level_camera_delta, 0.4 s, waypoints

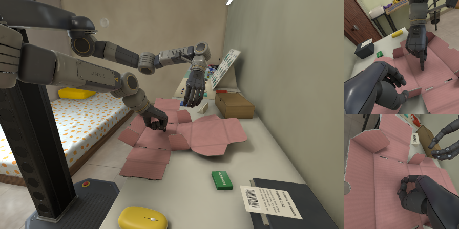R -63 334 573, 4 99 -9, 72 4 70, 0, tips 33 78 95, 29 111 121, 5 40 64, -10 37 58, -22 37 55. L 64 244 701, -22 98 2, 10 1 100, 13, tips 16 -35 122, 21 -61 124, 4 -65 125, -13 -66 122, -28 -68 109. Base. Camera 1149, 0 39 92, 100 -1 0

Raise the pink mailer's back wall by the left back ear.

R499506498496500503500t500500500i500496501m500500500r500500500l501500500 L499534499501502499509t499507502i500495501m500500501r500499500l500500500 B500500500
